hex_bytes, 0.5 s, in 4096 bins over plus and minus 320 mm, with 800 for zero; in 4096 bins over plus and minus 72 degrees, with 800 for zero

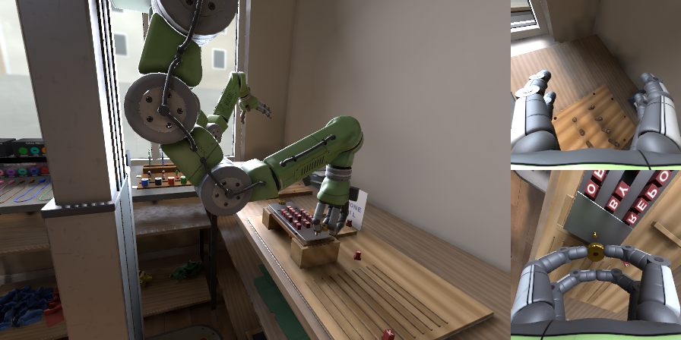R 211 316 556, 1 100 0, 60 -1 80, 19, tips 18 -17 131, 18 18 131, -18 6 126, -18 -7 126. L 7 74 1281, 36 62 70, 93 -26 -25, 126, tips 18 74 147, 18 -74 147, -18 -74 147, -18 74 147. Base. Camera 425, 1 27 96, 100 -5 0

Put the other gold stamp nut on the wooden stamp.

7FD7FD818800800800F6F7FF7EC80880082080E80081B80C8007DE80D800800800800800800000800800800800800800800800800800800800800800800
